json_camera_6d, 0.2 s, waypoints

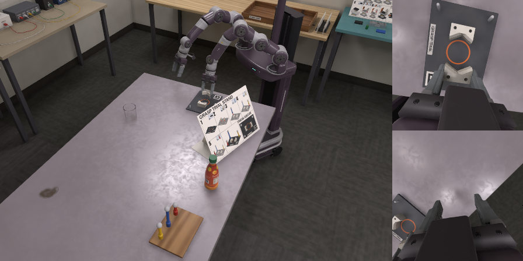R -137 -410 2254, -32 80 50, -47 -59 66, 74. L 76 -267 2209, -14 90 40, -91 -27 30, 55. Base. Camera 1341, 1 -74 -67
{"right": {"position": [-0.137, -0.410, 2.254], "rotation": [-0.826, 0.028, -0.563, -0.466, -0.594, 0.655], "gripper": 0.074}, "left": {"position": [0.076, -0.267, 2.209], "rotation": [-0.385, 0.328, -0.863, -0.913, -0.274, 0.303], "gripper": 0.055}, "base": [0.000, 0.000, 0.000]}

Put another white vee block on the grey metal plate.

{"right": {"position": [-0.137, -0.409, 2.253], "rotation": [-0.826, 0.028, -0.563, -0.466, -0.595, 0.655], "gripper": 0.074}, "left": {"position": [0.077, -0.266, 2.208], "rotation": [-0.385, 0.329, -0.862, -0.913, -0.274, 0.303], "gripper": 0.045}, "base": [0.000, 0.000, 0.000]}
